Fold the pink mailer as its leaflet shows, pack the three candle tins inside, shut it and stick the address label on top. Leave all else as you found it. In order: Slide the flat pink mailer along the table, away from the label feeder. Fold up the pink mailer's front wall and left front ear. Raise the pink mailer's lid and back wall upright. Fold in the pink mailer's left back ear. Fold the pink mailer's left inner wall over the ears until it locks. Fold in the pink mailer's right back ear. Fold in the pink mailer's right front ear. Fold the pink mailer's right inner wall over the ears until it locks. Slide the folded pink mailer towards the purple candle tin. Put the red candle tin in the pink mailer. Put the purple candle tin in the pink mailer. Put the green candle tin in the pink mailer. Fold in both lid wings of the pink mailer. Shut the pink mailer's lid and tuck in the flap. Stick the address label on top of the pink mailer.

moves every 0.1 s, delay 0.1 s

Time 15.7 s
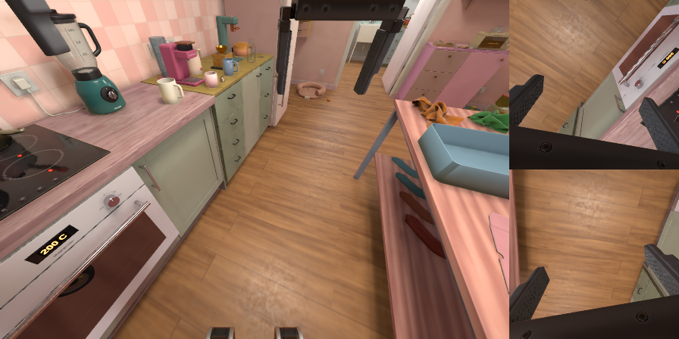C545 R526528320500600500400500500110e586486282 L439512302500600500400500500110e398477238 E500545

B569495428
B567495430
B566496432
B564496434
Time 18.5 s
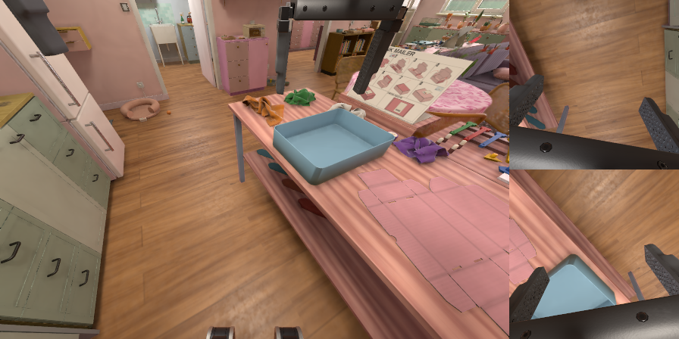C545 R526528320500600500400500500110e586486285 L439512302500600500400500500110e398477243 E500545

L501500500 B500500445
B500500439
R501500500 L501500500 B500500434
B500500430
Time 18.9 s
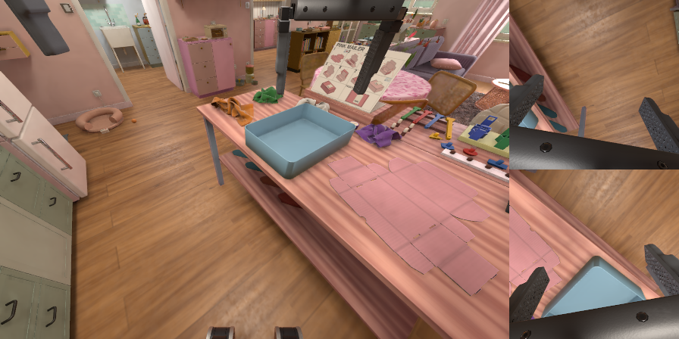C545 R526528320500600500400500500110e586486286 L439512302500600500400500500110e398477242 E500545

B500500426
B500500423
B500500421
B500500420
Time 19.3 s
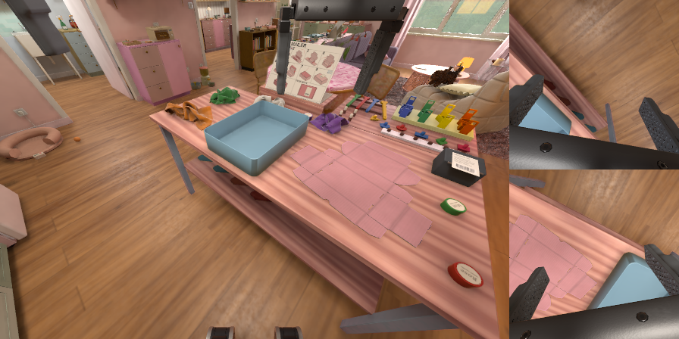C545 R526529320500600500400500500110e585486286 L439512302500600500400500500110e398477241 E500545

B500500419
B500500420
B500500422
L500500500 B500500424
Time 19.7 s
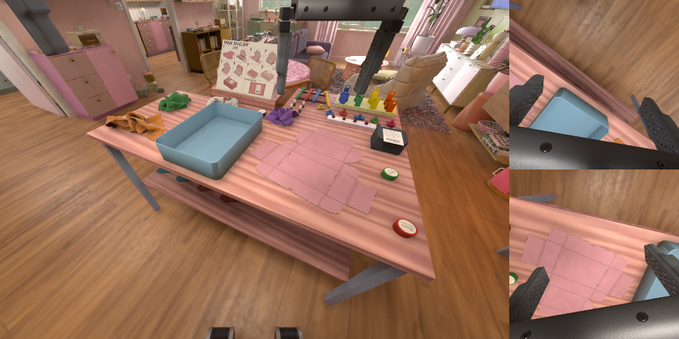C545 R526528320500600500400500500110e585486286 L439512302500600500400500500110e398477241 E500545

B500500427
B500500431
B500500436
B500500441
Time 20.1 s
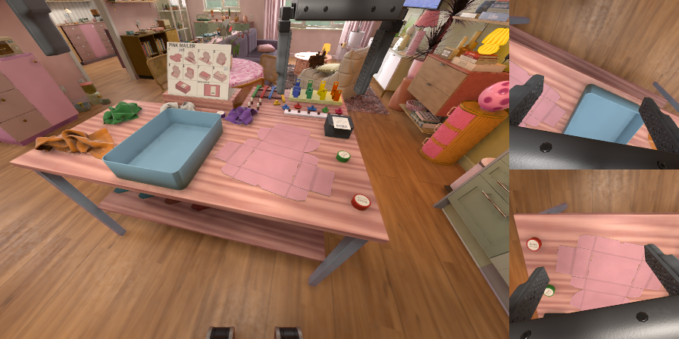C545 R526528320500600500400500500110e586486286 L439512302500600500400500500110e398477242 E500545

B500500448
B500500455
B500500462
B500500469
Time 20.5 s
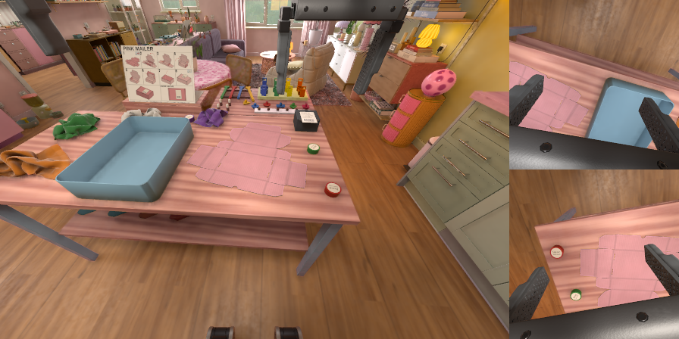C545 R526528320500600500400500500110e586486285 L439512302500600500400500500110e399476243 E500545

R499500500 L499500499 B500500477
B500500486
B500500494
R499500500 L499500500
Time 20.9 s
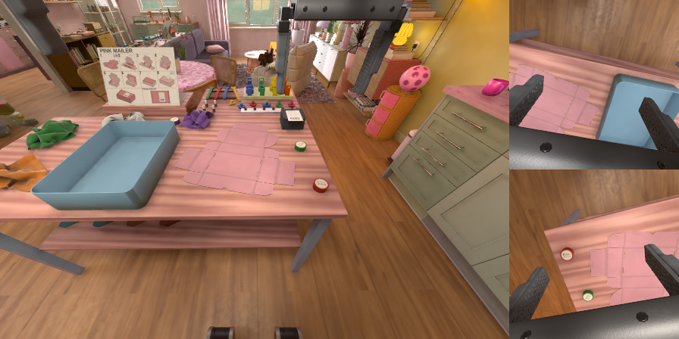C545 R526528320500600500400500500110e587486284 L439512301500600500400500500110e399477244 E500545

hold
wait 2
L500500500
L498500500
L494501500
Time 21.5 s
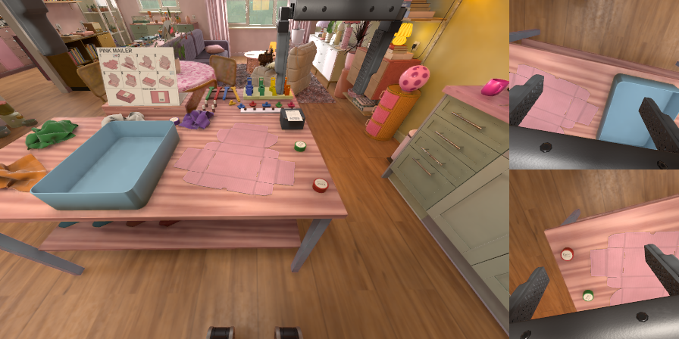C545 R526528320500600500400500500110e587486284 L438512301500600500400500500110e399477244 E500545

L487502501501500499500
L479504501502500499500e489509491
L472507500503500499500e486511488
L468509500503500499500e482516487
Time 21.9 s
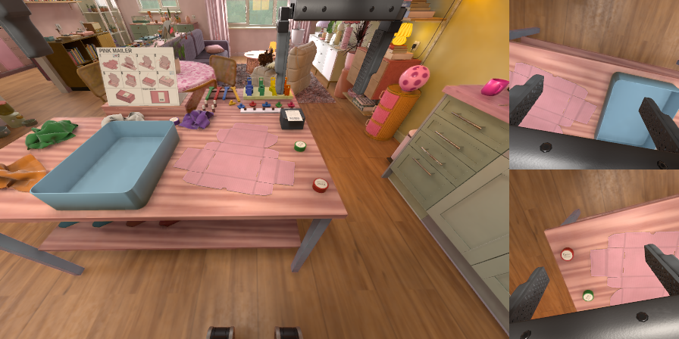C545 R526528320500600500400500500110e587486284 L433513302501600502400501500110e395479242 E500545

L464513499503501499500e480521487
L461519499502502498500e478526486
L460524498502504497500e477530487
L461530498502505498500e477535488
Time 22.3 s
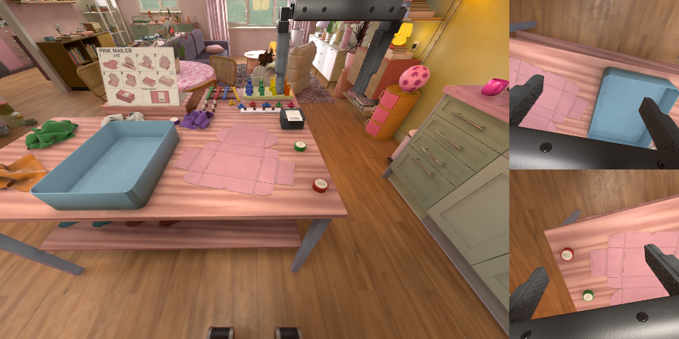C545 R526529320500600500400500500110e587486284 L417519301504600506400504501110e386489236 E500545

L465536498501507498500e478540492
L472541500501510497500e480543496
L479546503501513497500e482547499
L488550506500516498500e485549506
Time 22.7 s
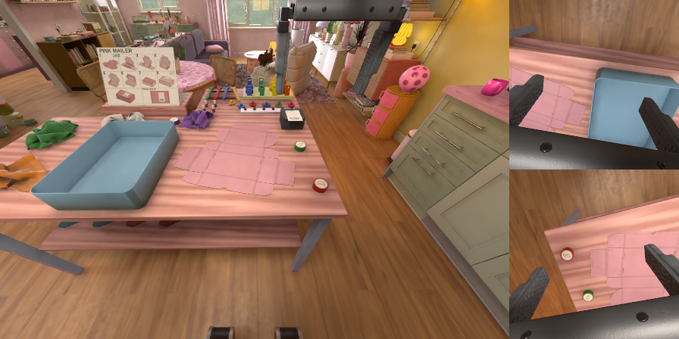C545 R526529320500600500400500500110e587486284 L402535301510599508401509513110e376506232 E500545

L498551509500519498500
L508550512501522499500e493547518
L518547516502525499500e497548524
L527543519503527500500e502545529
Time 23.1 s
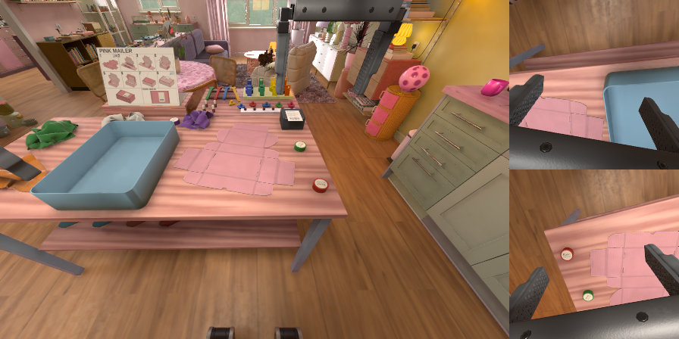C545 R526529320500600500400500500110e587486284 L401557305515599505409512541110e372528238 E500545

L535538521504528502500e507538534
L541531521506529503500e511534536
L545525521507530503500e515529538
L547520520507530504500e518523539
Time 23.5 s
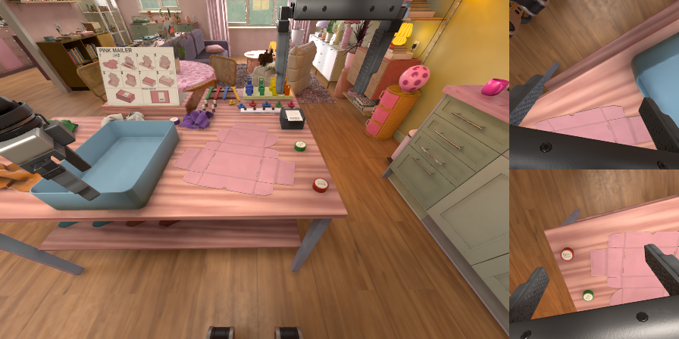C545 R526528320500600500400500500110e587486284 L415574314515599505435506576110e374546252 E500545

L547514518508529505500e520517538
L545509515508528506500e520512535
L542505512509526506500e521508532
L539502510509523506500e520504528
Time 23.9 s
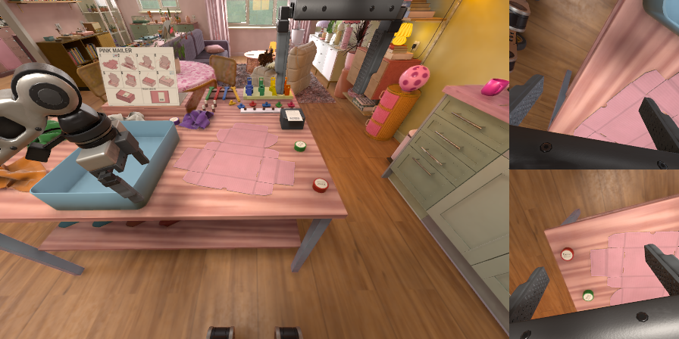C545 R526528320500600500400500500110e587486284 L436581322510599510475493597110e383554269 E500545

L534500508508520506500e518501525
L529499506506517505500e516500521
L523498504505514504500e513499516
L517498503504510503500
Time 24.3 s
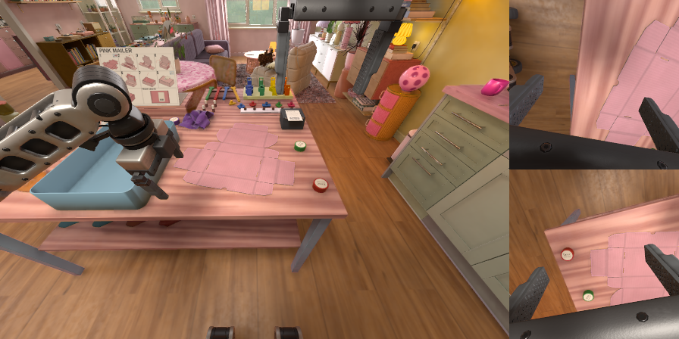C545 R526528320500600500400500500110e587486284 L451581326506598519508481598110e391556281 E500545

L511499502503506502500
L505499501502503501500
L501500500
hold
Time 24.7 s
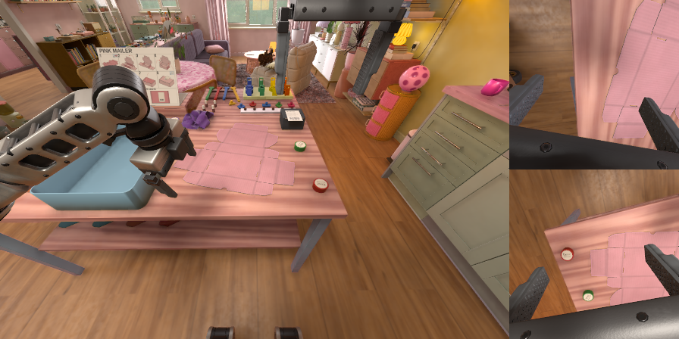C545 R526529320500600500400500500110e587486284 L457581327504597523520476595110e395555284 E500545

hold
hold
R506510501493511501495 L517516503e508499508
R512520502486522502490 L535532507499500500500e520505517
R515524504483526503500 L542537509
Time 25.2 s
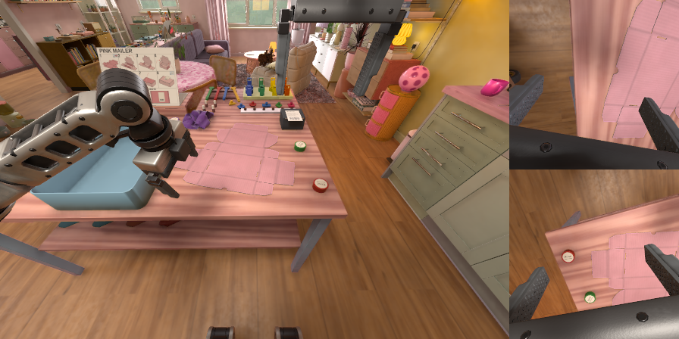C545 R527530320499600496400500506108e588487285 L460584327505597523520476595110e396555286 E500545

R514523503483526502495 L541536508
R512521502483525501500 L540537507500500499500
R512521502483525501495 L541537507
R512521503483525501500e509514503 L541537508
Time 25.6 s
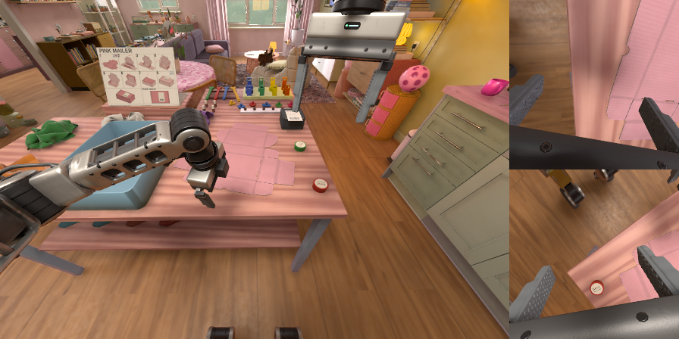C545 R533540322490595472410503544095e591494288 L478600331505597522520477595110e410563293 E500545

R512520503484525501495 L541537508500500500500
R510519503484525501500 L540536508
R511520504483526501495 L539537507
R511520505483525501500 L533542507
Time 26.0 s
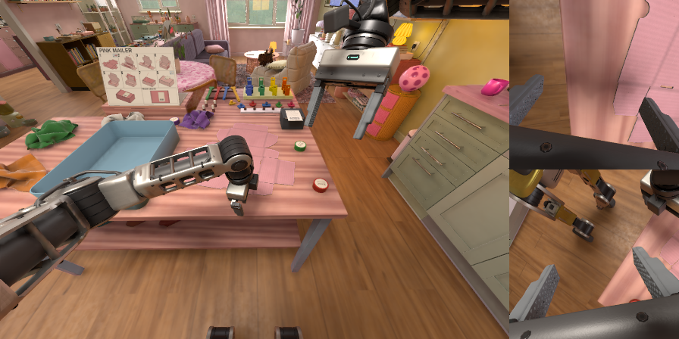C545 R538549323474586455434518573085e596501290 L496616334504598522520478596110e426570297 E500545

R511519505483525501495e511515500 L524544507
R510519506483525501500 L512533504
R510519507483525501495 L504519501
R511519507483525501500 L500508501
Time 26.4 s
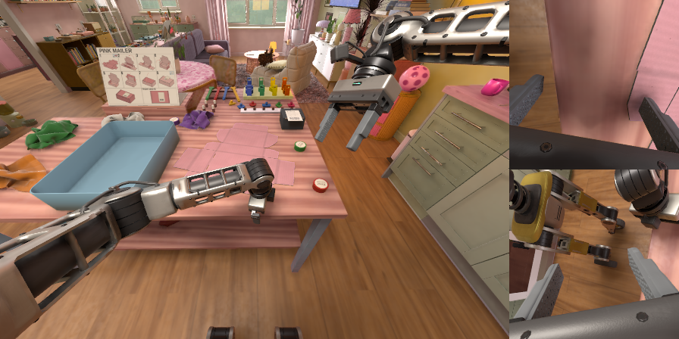C545 R543558325454572448465539585075e601509290 L507633337504598522520478595110e438576296 E500545

R512519508483525501495e515523495 L499503498
R512519509482524501500 L500502489
R512519510482524501495 L501502478498500500500
R512519510483525500500 L502502472
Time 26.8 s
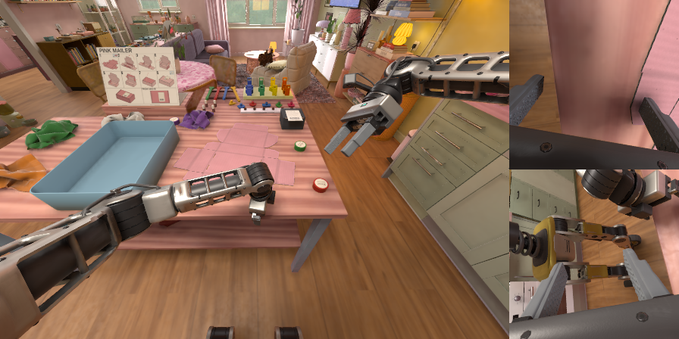C545 R548566329433557452496561579065e607518288 L507635335505597523519476595110e438577295 E500545

R513519510482525500495e514522491 L502502471
R513519510482524501500e512520492 L502502471
R514520512482524501495 L502501474
R513519513482524501500 L502500474
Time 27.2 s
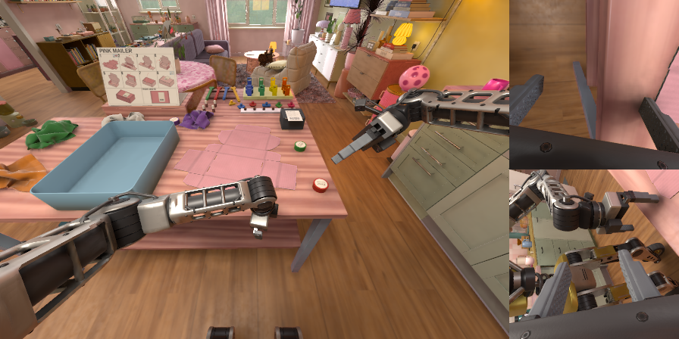C545 R553575333417545467522581555055e612527285 L508635324505597522520477595110e436580292 E500545

R514519513482524501495 L502500476
R515520513481524501500 L501500485
R516521513481524501495 L498498496
R517522513481524501500e508513489 L485489504
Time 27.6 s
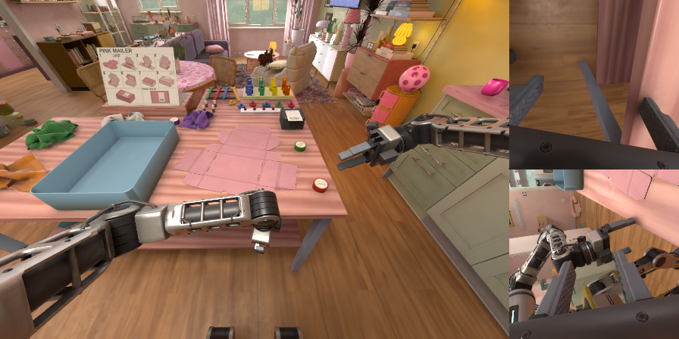C545 R560584339408537488534592519045e616532281 L509635314505597522520478595110e435583290 E500545

R517520512483522501500e508514489 L469481510
R511512508490514501500 L456484514500500500500
L449492515
L446496516
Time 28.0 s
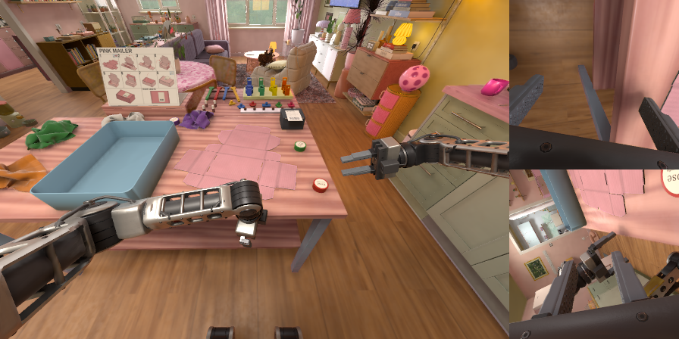C545 R566592344406535507533593486040e618537277 L497629318505598522519478596110e423579290 E500545

L446497517
L446497517
L446497516
R500500500 L446497516e465479482
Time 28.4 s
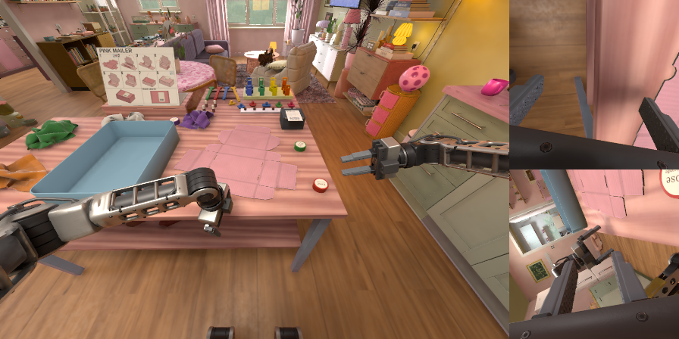C545 R566592344407535508533593486040e619537277 L473628325505597522520478596110e404572283 E500545

L446496517501500500500e468478481
L446497516
L450497515
L469498509
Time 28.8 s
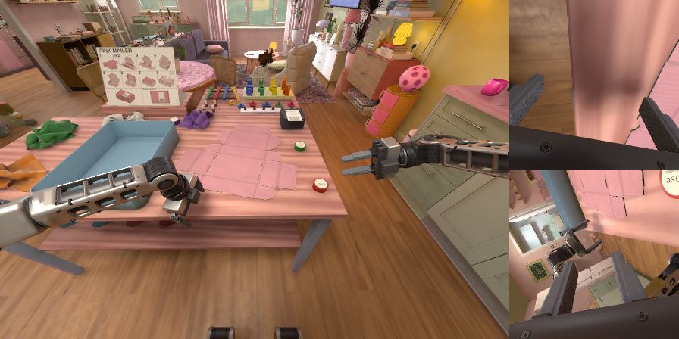C545 R566592344407535508533593486040e619537277 L449626332505597522520477595110e390563275 E500545

L490499503
hold
hold
hold
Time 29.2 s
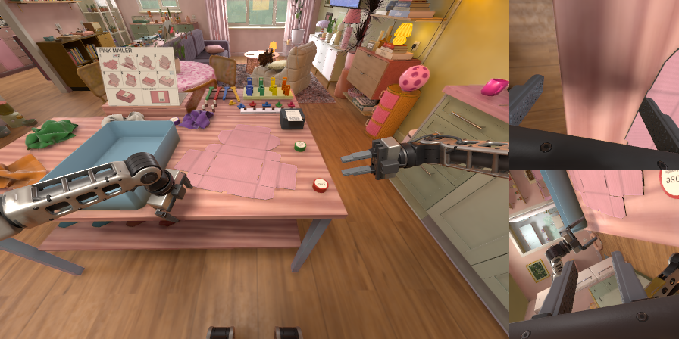C545 R566592344407535508533593486040e618537277 L441626334505597522520477595110e387561272 E500545

L500500500
L515501501
L540502502
L558502502
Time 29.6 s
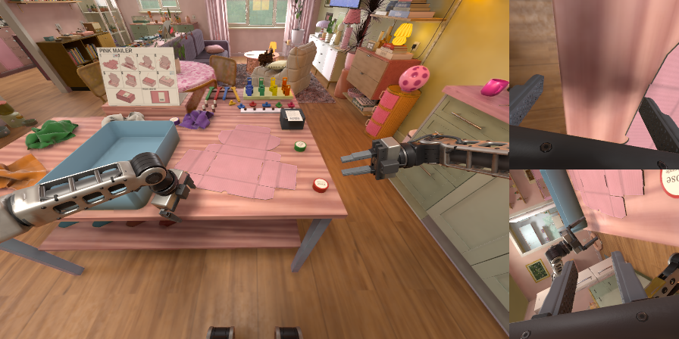C545 R567592344407535508534593486040e619537277 L446626335505597522520477595110e389562273 E500545

L563502503500501500500
L563503503
L562503502
L562502502
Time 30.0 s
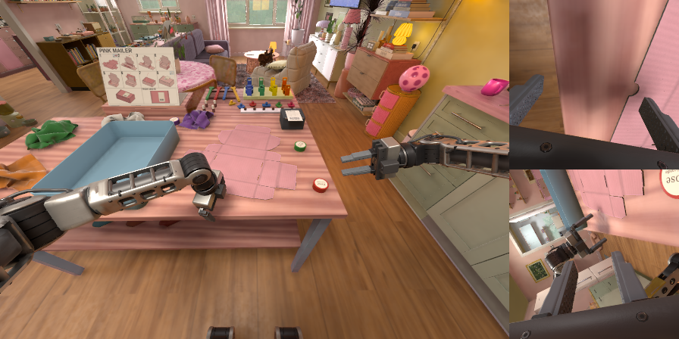C545 R566592344407535508534593486040e619537277 L473627336506597522521477595110e405570286 E500545

L563502503500501500500
L559507503e551504517
L551516502
L535519501
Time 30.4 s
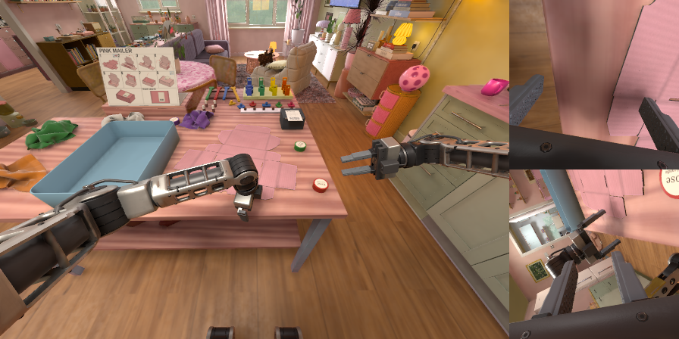C545 R566592344407535508534593486040e618537277 L500630337505597522521478595110e428574295 E500545

L515517500
L502511500
L499506500
hold
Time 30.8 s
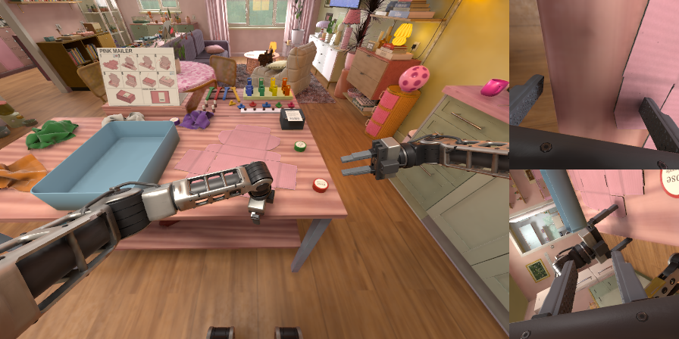C545 R567592344407535508534593486040e619537277 L507635338506597523521476595110e438576296 E500545

L498505499499501500500
hold
hold
L499505494
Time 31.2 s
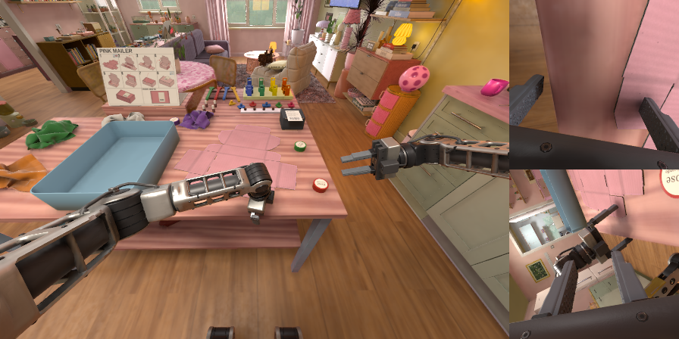C545 R566592344407535508534593486040e619537277 L507635338506597524522475594110e437576296 E500545

L500505487
L501506477
L501506469
L501505465
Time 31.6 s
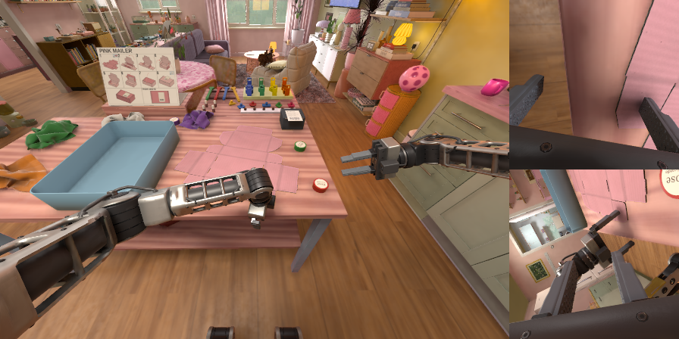C545 R566592344407535508533593486040e619537277 L507635332506597525521474594110e436577295 E500545

L501505465
L501505466
L501505467
L500505477
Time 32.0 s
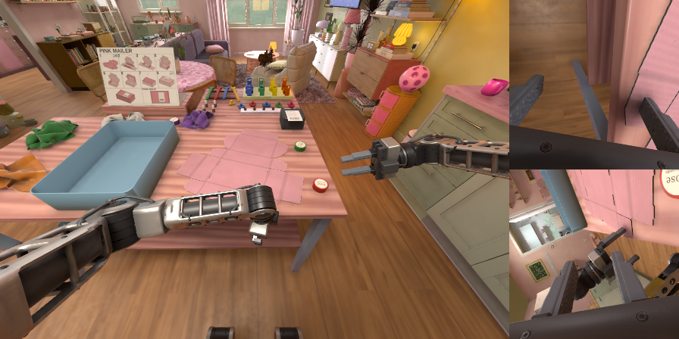C545 R566592344407535508533593486040e619537277 L508635319506597525521474594110e434581292 E500545

hold
hold
hold
L481497502500498501500
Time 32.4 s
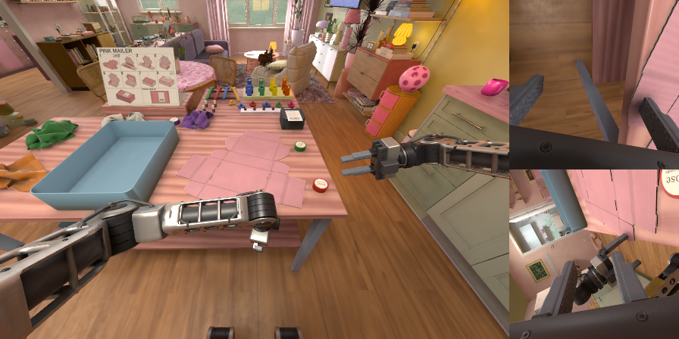C545 R566592344407535508534593486040e619537277 L509635316506597525521474594110e434582291 E500545

L464491508505495500500
L453491517509493499500
L449496520510493499500
L448499522511493499500
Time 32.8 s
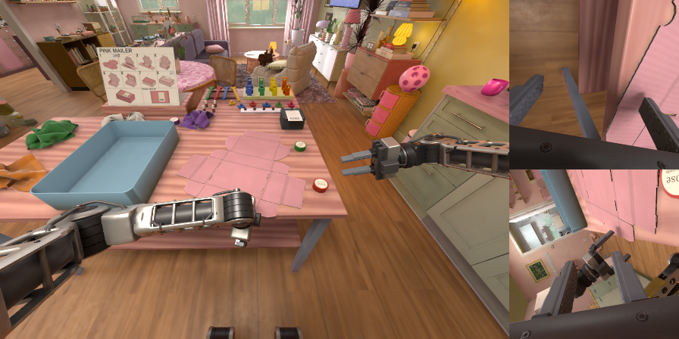C545 R567592344407535508533593486040e619537277 L493632321505594535514465593110e422580288 E500545

L448499522512493499500e458487482
L448499522513492499500e461486480
L450502523512493499500
L461512525509495499500
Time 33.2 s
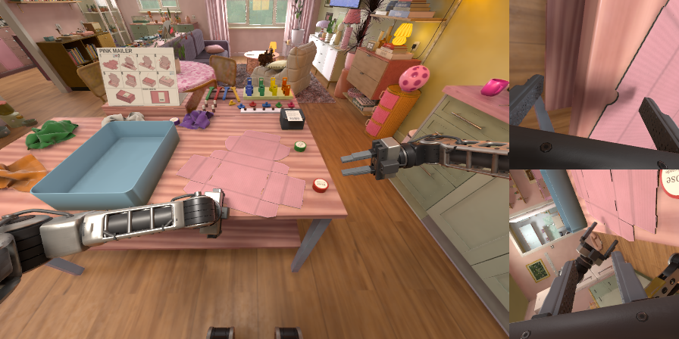C545 R567592344407535508533593486040e619537277 L470632330501585552503448585110e403575280 E500545

L474522527506496499500
L487522519
L496516509501499500500
L501508503
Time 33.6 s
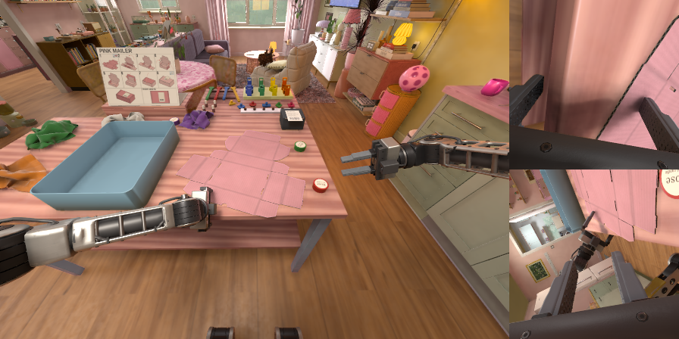C545 R566592344407535508534593486040e618537277 L460640340500581559498441581110e398575275 E500545

L500507498
R500501501499500500500 L501506487
L501506475
L502506467
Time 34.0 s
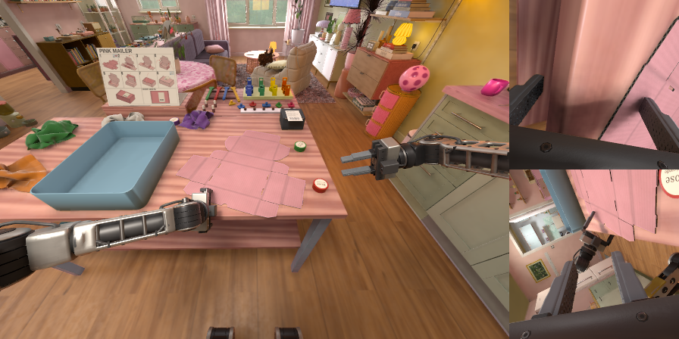C545 R566592344407535507533593486040e618537277 L460640338499579561498439579110e399576274 E500545

L502506466
L502506467
L501506466
L501506466
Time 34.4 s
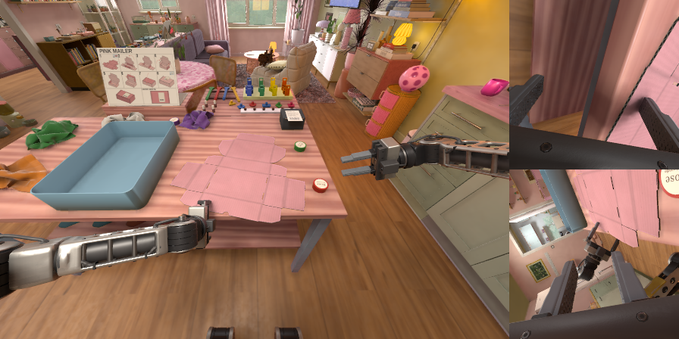C545 R566592344407535507533593486040e618537277 L461640326500579561498439579110e396577269 E500545

L501506469e496501493
L501506478
hold
hold
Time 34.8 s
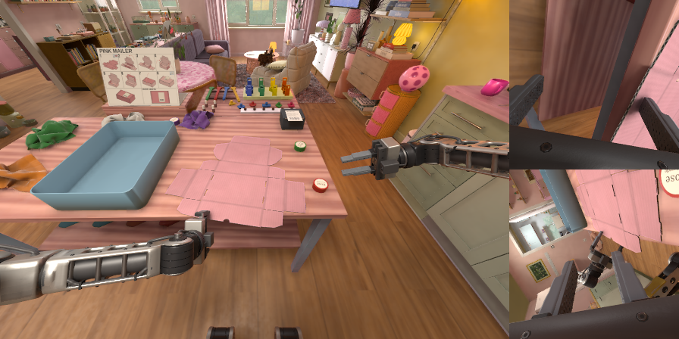C545 R566592344407535507533593486040e618537277 L461640317500579561498439579110e394578266 E500545

hold
L488497505497502500485
L477491515497505500483
L469494523498507501500
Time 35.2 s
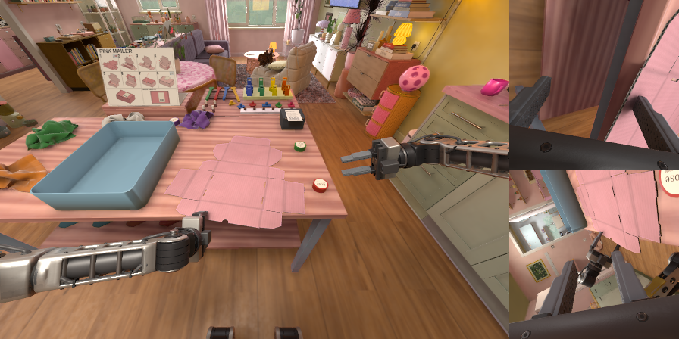C545 R566592344407535508533593486040e618537277 L458639319501580560500440580093e392576266 E500545

L469496529500508500500
L469498530501508500500
L471499528502508500495
L483505518501505499500
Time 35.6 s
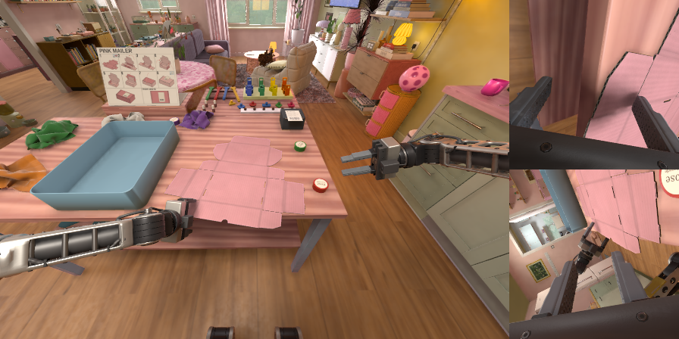C545 R567592344407535507533593486040e618537277 L444637331508579560510439579088e385565264 E500545

L495511506500502499491
L499507495500500500500
L498505486499499501490
L497504482
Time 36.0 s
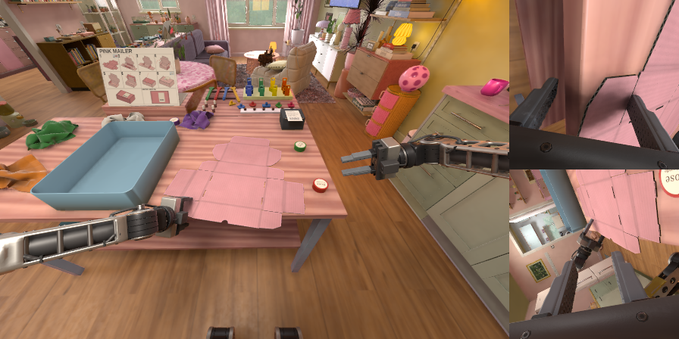C545 R566592344407535508533593486040e618537277 L441638334511577563512436576071e383563263 E500545

L497505479497500500489
L497504479
L497506480
L498506485
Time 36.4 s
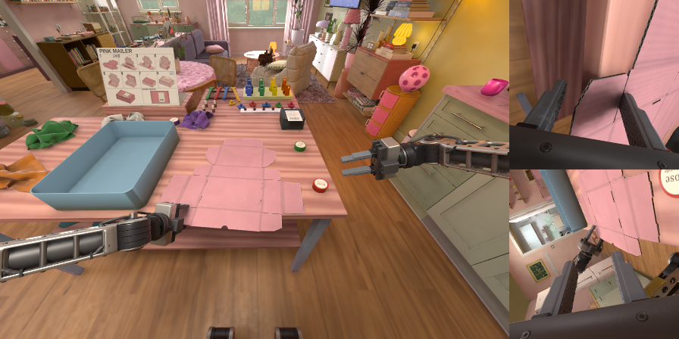C545 R566592344407535507533593486040e618537277 L441637328511577563512436576062e381562259 E500545

L499506491
hold
hold
L499500498497495501495
